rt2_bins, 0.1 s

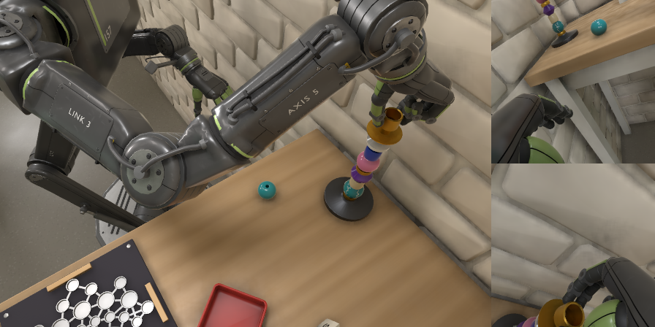R 619 -237 1164, -1 0 -100, 91 41 -1, 23, tips 16 28 124, 23 66 124, 6 66 124, -10 40 64, -21 39 57. L 288 -7 862, 16 -28 -95, -87 41 -27, 96, tips 15 12 123, 21 -106 124, 4 -106 125, -13 -107 122, -28 -104 102. Base. Camera 435 -613 1553, -6 56 -83, 99 11 1

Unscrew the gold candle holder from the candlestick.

0 128 128 128 128 128 128 235 128 128 128 128 128 128 128 128 128 128 128 127 128 128 128 128 128 128 128 128 128 0 128 128 128 128 128 128 128 128 128 128 128 128 128 128 128 128 128 128
